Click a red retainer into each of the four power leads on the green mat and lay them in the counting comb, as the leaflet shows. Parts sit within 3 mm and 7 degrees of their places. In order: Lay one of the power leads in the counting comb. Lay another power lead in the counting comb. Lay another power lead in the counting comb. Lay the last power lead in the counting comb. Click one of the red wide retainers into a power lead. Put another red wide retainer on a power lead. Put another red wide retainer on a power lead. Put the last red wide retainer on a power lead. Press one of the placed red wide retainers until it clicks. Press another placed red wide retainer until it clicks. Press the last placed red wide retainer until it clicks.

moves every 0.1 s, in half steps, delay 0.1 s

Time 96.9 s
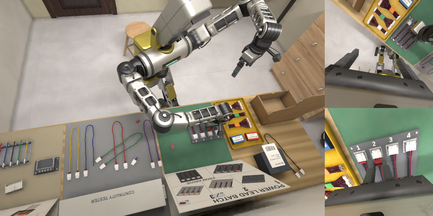C561 R586719342500600500402500478021e516661325 L611652392500600500421500439110e617613461

R501502496
R501502496
R501500493
R502500491
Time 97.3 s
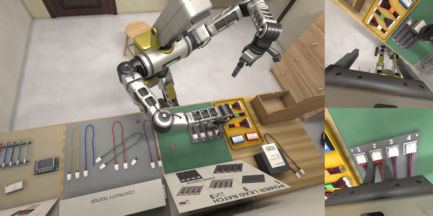C561 R586720340500600500402500478021e516661325 L611652392500600500421500439110e617613461

hold
hold
hold
R500500494
R502500489
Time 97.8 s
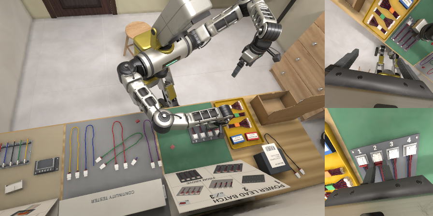C561 R587720339500600500402500478021e516661325 L611652392500600500421500439110e617613461

R504500484
R504502484499500499500
R505502480496500499500
R504502474
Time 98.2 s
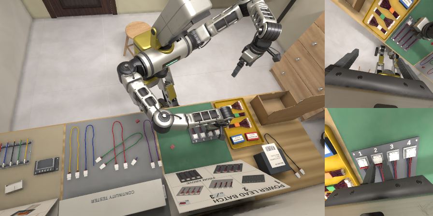C561 R587720338500600501403500478021e516661325 L611652392500600500421500439110e617613462

R504504474494502497500
R503506479
R501506490496502499500
R499504501497502500500
